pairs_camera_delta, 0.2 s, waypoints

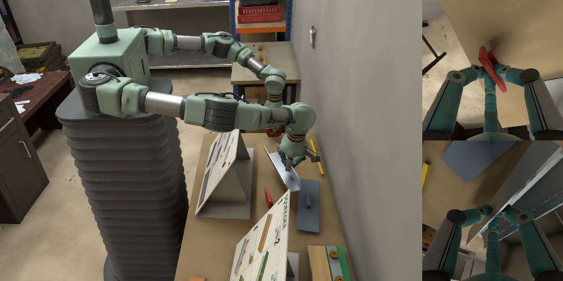R 277 91 1230, 2 69 72, -99 13 -9, 0, tips 0 -9 146, 5 4 146, -5 4 145. L 280 -51 1554, 7 82 56, 15 55 -82, 4, tips 0 10 146, 5 -8 144, -5 -8 143. Base. Camera 909, -7 -82 -56

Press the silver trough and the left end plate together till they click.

R: position x=-1 y=-18 z=+54 rotation rx=+0.7 ry=+7.7 rz=+5.3 grip=+28 thumb thumb_x=+0 thumb_y=+23 thumb_z=-16 index index_x=-27 index_y=-17 index_z=-25 middle middle_x=+27 middle_y=-17 middle_z=-24 | L: position x=+0 y=+0 z=+0 grip=+15 thumb thumb_x=+0 thumb_y=-25 thumb_z=-16 index index_x=-23 index_y=+18 index_z=-21 middle middle_x=+21 middle_y=+17 middle_z=-19 | base forward=+0 left=+0 turn_left=+0.0
